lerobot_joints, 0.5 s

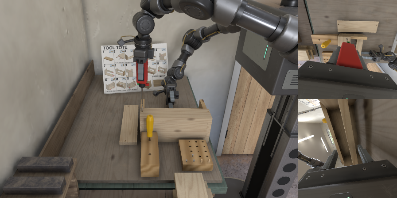R joints 46 50 -102 87 9 48 -46, 416 -165 97, 4 100 -9, 0 -9 -100, 62. L joints 114 -10 -117 67 -69 32 -25, 572 -27 337, 3 -2 -100, -23 -97 1, 42. Torso joints 839. Base. Camera 585 860 741, -4 -86 -51, -100 4 1
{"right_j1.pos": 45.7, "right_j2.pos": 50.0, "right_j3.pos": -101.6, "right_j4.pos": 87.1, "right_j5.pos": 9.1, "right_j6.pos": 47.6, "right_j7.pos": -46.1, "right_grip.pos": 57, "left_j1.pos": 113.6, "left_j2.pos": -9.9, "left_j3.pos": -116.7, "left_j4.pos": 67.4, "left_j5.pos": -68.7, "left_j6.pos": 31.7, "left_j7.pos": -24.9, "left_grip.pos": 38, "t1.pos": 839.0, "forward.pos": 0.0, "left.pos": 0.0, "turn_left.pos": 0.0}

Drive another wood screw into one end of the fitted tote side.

{"right_j1.pos": 45.7, "right_j2.pos": 50.0, "right_j3.pos": -101.6, "right_j4.pos": 87.1, "right_j5.pos": 9.1, "right_j6.pos": 47.6, "right_j7.pos": -46.1, "right_grip.pos": 57, "left_j1.pos": 114.0, "left_j2.pos": -10.0, "left_j3.pos": -116.5, "left_j4.pos": 67.6, "left_j5.pos": -69.0, "left_j6.pos": 32.0, "left_j7.pos": -24.8, "left_grip.pos": 29, "t1.pos": 838.4, "forward.pos": 0.0, "left.pos": 0.0, "turn_left.pos": 0.0}
